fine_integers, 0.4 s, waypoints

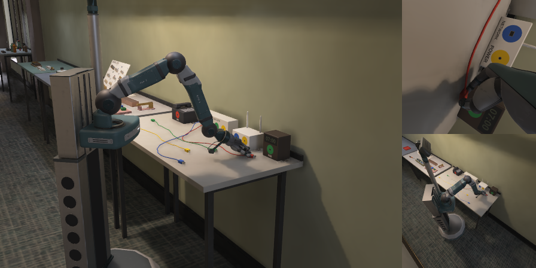R 674 224 14, 82 -30 -49, 25 95 -16, 6, tips 15 31 124, 16 61 125, 7 44 68. Base. Camera 775 -1651 683, -17 94 -29, 98 18 0
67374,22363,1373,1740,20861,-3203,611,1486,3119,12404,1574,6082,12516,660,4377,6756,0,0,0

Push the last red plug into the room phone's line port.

67064,22658,1854,1684,20853,-3194,0,1785,4875,11907,1774,4675,12015,661,4428,6498,-6,0,5
